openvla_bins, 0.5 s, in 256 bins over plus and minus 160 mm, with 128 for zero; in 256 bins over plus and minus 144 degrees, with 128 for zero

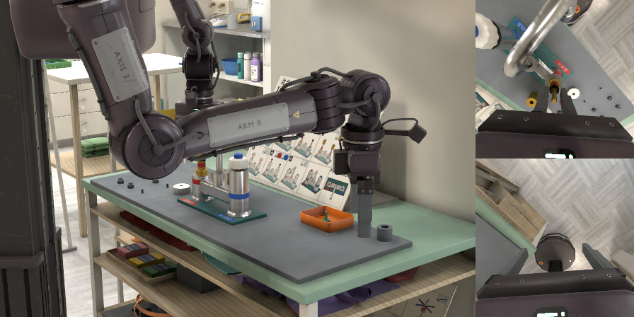R 202 97 1306, 1 97 25, -4 25 -97, 110. L -89 -18 1911, 1 97 25, -97 -6 25, 22. Base. Camera 608, -2 -97 -25

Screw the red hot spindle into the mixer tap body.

128 128 128 128 128 128 255 129 128 128 128 128 128 0 128 128 128
